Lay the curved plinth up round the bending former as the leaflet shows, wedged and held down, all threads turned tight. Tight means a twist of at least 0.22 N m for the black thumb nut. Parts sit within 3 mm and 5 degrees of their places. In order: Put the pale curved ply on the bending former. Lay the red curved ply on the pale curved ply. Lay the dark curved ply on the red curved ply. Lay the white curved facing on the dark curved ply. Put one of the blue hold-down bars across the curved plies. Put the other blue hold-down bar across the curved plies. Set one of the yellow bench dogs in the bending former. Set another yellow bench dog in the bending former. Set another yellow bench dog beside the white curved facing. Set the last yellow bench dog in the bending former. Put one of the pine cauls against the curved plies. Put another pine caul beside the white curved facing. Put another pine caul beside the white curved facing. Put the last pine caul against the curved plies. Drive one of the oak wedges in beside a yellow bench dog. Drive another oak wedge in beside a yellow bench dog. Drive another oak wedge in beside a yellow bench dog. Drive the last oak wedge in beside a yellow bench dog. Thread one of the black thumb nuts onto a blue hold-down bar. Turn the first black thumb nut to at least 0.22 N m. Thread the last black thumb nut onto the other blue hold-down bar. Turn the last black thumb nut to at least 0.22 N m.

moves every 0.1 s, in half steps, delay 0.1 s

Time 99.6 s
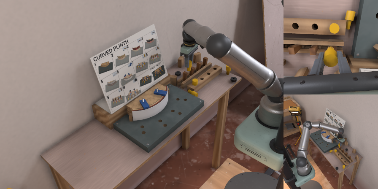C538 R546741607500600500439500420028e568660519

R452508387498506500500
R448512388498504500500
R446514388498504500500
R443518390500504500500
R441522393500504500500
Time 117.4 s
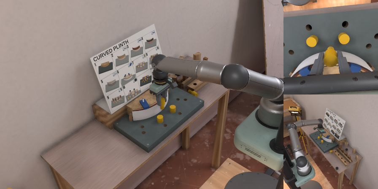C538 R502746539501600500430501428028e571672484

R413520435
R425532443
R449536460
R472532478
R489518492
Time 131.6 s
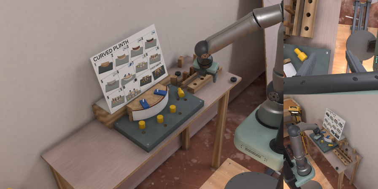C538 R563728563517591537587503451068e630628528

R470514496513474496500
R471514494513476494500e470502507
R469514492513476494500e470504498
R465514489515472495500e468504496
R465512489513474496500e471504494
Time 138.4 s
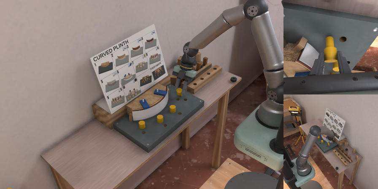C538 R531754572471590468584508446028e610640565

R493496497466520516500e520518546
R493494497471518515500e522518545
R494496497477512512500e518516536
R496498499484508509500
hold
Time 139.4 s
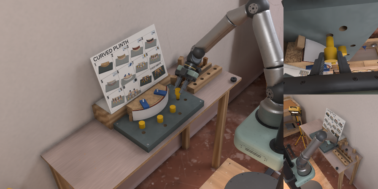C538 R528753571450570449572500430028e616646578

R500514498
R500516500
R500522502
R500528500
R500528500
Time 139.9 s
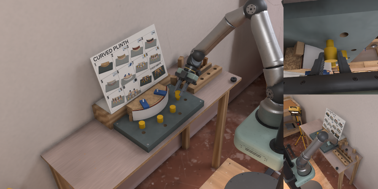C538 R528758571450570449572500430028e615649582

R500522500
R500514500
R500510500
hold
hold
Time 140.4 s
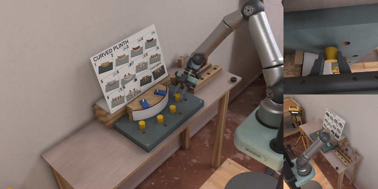C538 R528762571450570449572500430028e614652585

R500502500500500500525
hold
hold
hold
R502496500
R507478505
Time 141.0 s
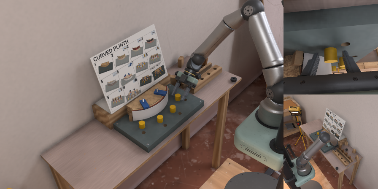C538 R528762571450570449572500430053e614652585

R513454515500502498500
R522434535503512494500
R530426557504524489500
R537442582505536485500
R539468607506544481500
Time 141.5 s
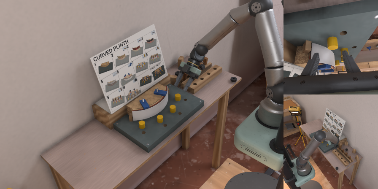C538 R534747581449575458562498421053e622640571

R538486621506552477500
R539496625505558474500
R539500625503562472500
R541506626499564471500
R542510622497564471500
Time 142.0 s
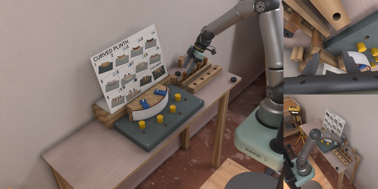C538 R546744614453588487512492401053e620639568

R544514624498564469500
R544518622498562469500
R542522620497562471500
R545526618495562473500
R544528614491562472500
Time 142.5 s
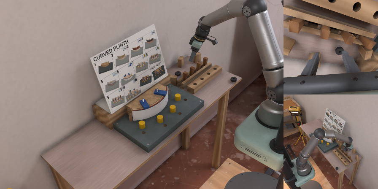C538 R558748648477597505452493413053e608648577

R541528605488558475500
R536526592490552480500
R528520568493540484500
R516512544494526489500
R508506522497512493500
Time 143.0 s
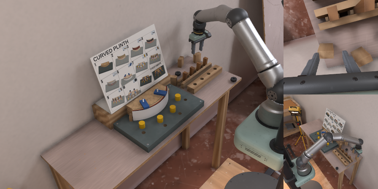C538 R568754672499600501417499445053e598667592

R504504509500504498500
hold
hold
R498516500
R498530498
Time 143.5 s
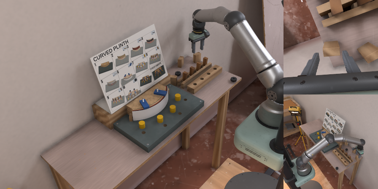C538 R569755674500600500415500448053e598668593

R498540498
R500538500
R500530500
R500520500
R500510500
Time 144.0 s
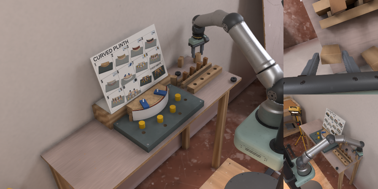C538 R568764673500600500415500448053e597672595

hold
hold
hold
hold
R500500500500500500460
R500500500500500500460
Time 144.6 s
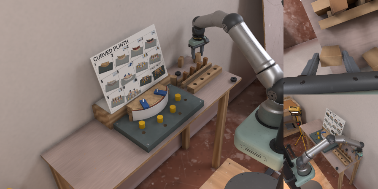C538 R568765673500600500415500448053e597672595

R500500500500500500460
R500500500500500500490
R500496500500500500490
R500476500500500500490
R500450500
R500420500
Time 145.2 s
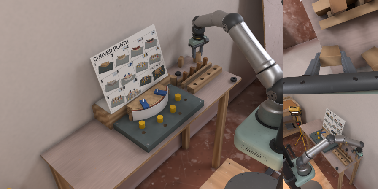C538 R568761673500600500415500448043e597669593

R500398500e506470479
R499386496
R495386483498502500500
R491408449498504500500
R483438415500504500500
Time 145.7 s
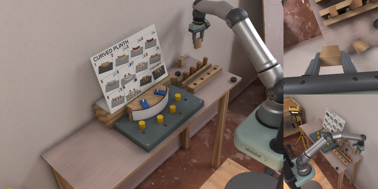C538 R568733671500600500414500449043e600659585

R478466392500504500500
R478488382500506500500
R476496379498508500500
R476496379498508500500
R478496380498506500500
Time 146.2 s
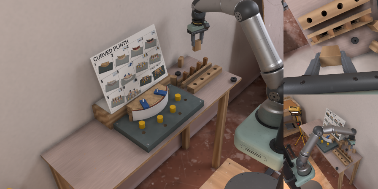C538 R562727643500600501412500453043e603644566

R478496380500506500500
R476496379500506500500
R472498381498508500500
R467498382498508498500
R461498385498508500500
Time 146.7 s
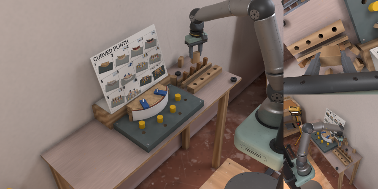C538 R555726607500600500408500460043e612633544

R454498388500508500500
R445500390500508500500
R436502396498506500500
R429504403498506500500
R420504408500508500500
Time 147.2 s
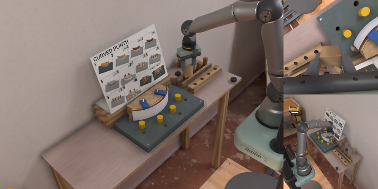C538 R540726577500600500406501467043e611632536

R413504412500508502500
R407506419500508502500
R402506425500508502500
R400506428500508500500
R399508432498508500500e423540477
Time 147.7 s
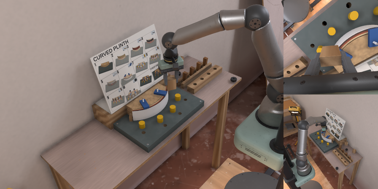C538 R515727554500600501403501474043e594639532

R399508432500508502500
R401510432500506502500
R406520436500506502500
R415538443500506502500
R440558460
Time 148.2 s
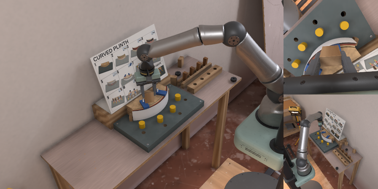C538 R488731536501600500402501481043e573654526

R464572477500502500500
R483566491500502502500
R496548497500502502500
R502524500
hold
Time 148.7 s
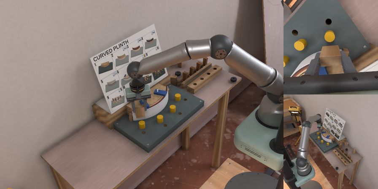C538 R481746531500600500401500483043e567661525

hold
hold
hold
R500514502
R499528504
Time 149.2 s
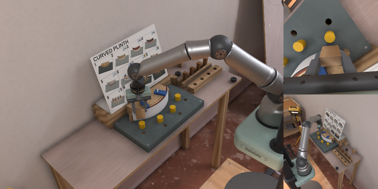C538 R481748531500600500401500483043e566661525

R499534504
R500532502
R500524502
R499514504
R500506502
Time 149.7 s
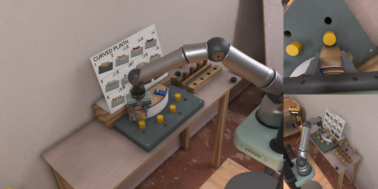C538 R480756532500600500401500483043e564664525

hold
R500502500
hold
hold
R500500500500500500510
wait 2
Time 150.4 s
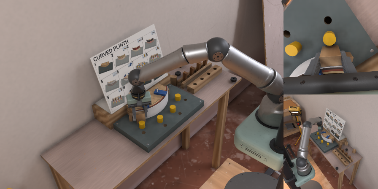C538 R480756532500600500401500483051e564664525

hold
R500486500
R500462500
R508436510500498500500
R523418527500492500500
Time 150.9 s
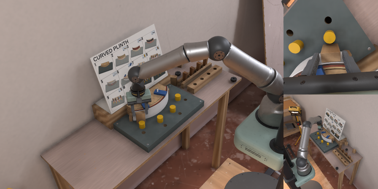C538 R481748533500600500402500482053e567661526

R545426551502486500500
R567458578504480501500
R580486592504478501500
R586494596502476500500
R586496596502476500500
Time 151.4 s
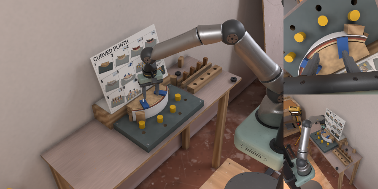C538 R499738553498600502406499465053e583646534

R581496599504476501500
R576500602504476501500
R574504605504476501500
R567506608504476501500
R560508611504476503500
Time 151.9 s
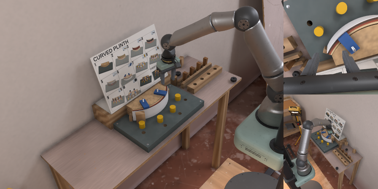C538 R520738582496600505417499444053e596640543

R554514614504476503500
R549518617504478501500
R541522620504478501500
R534524620502476500500
R528526621504478503500
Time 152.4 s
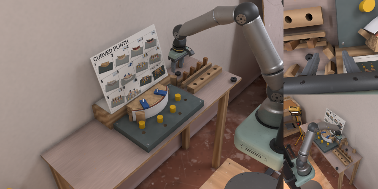C538 R533743614493600506432499427053e597643558

R526528621504478503500
R526528621504478503500
R526528623504480503500
R527526617504482503500
R524524610502482502500
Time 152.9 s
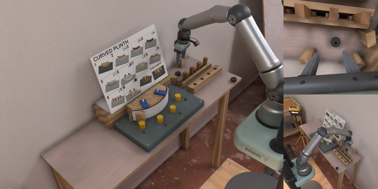C538 R540751648490599506448500415053e597655579

R519520591502484502500
R514516566502488502500
R507508536
R501504514502498500500
hold
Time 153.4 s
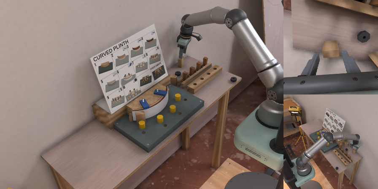C538 R544754663488599506456500410053e598664590

hold
hold
R498516500
R496532501500498500500
R494540501
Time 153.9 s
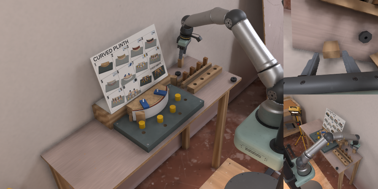C538 R543757663488599506456500410053e598665590

R496540501
R496532501
R498520502
R498510500
hold
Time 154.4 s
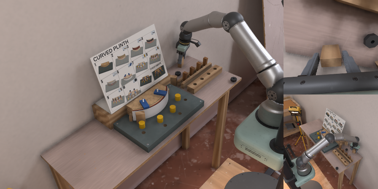C538 R542765664488599506457500410053e596669592

R500500500
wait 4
R502498500
hold
hold
hold
R500500500500500500460
R500500500500500500460
R500500502500500500460
hold
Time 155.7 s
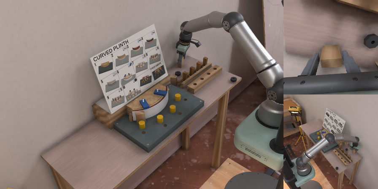C538 R542765664488599506457500410053e596669592

hold
hold
R500500500500500500490
R498500498500500500490
R505490493500500500490
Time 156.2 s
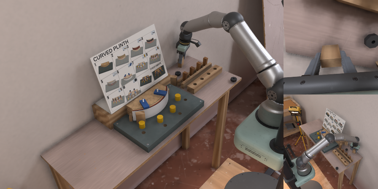C538 R542765664488599506457500410043e596669592

R517470483
R532444471
R543422457
R546414441500502500500
R541416424498506500500
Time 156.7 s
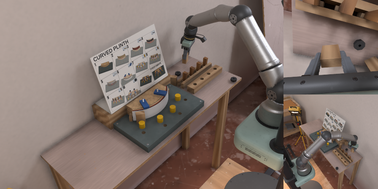C538 R551749654487599507456501410043e604653581

R520436404498508500500
R495462387498510500500
R476482377498512498500
R468492376498512498500
R466496376500514500500
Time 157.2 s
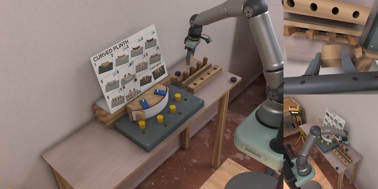C538 R550739624488599508447500415043e610638560

R466496378500514500500
R462496377498514500500
R459498380498514500500
R455502382500516500500
R451504381500516500500
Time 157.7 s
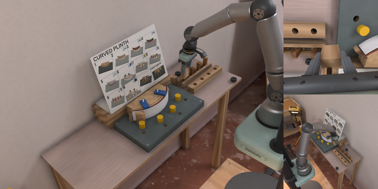C538 R539738590489599510436500423043e611633544

R449506384498514500500
R446506388498514500500
R442510389500516500500
R436512388500516502500
R435514390500516502500
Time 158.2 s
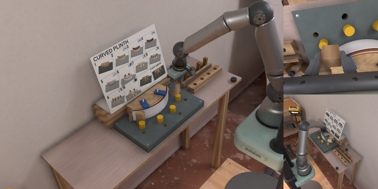C538 R523741559491599511425500434043e603635536

R435514392500516500500
R431516403498514500500
R427518423500512502500
R435520457500510502500
R448516494
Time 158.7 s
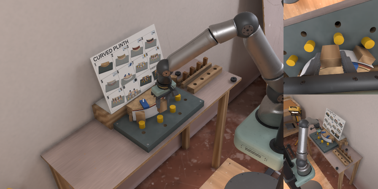C538 R504745536492599512417500444043e588643529

R469510514
R488504512
R499502504500502500500
hold
R500500500500500500500
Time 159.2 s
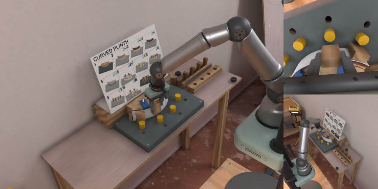C538 R500747538492599511417500445043e584645530

R500506500
R500522502502500500500
R497532504
R497534504
R499528504
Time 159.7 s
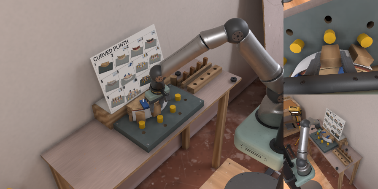C538 R500753539492599512417500445043e581647530

R500520502
R498510502
hold
hold
R500500500
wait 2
R500500500500500500510
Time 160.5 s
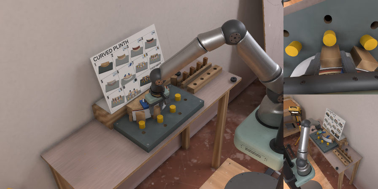C538 R500756539492599512417500445043e580648530

hold
hold
hold
R502488500500498500500
R502464502500492500500
R502434511500478500500
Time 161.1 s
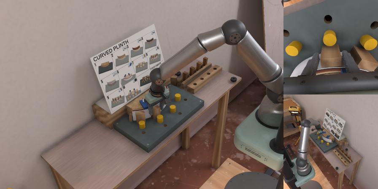C538 R500755539492599512417500444053e580648530

R504408523500458500500
R517414548500442500500
R540448579500432500500
R554480600500432500500
R559498607500438500500
